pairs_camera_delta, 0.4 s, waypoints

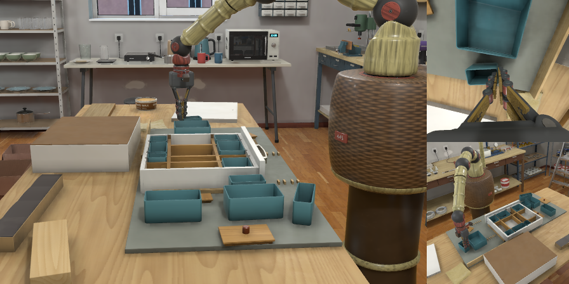R -127 -105 1998, -1 96 27, -95 8 -31, 2. Base. Camera 509, 0 -96 -27

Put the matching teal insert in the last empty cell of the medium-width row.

position x=+6 y=-57 z=-35 rotation rx=-0.1 ry=+0.9 rz=+0.0 grip=-2 | base forward=+0 left=+0 turn_left=+0.0
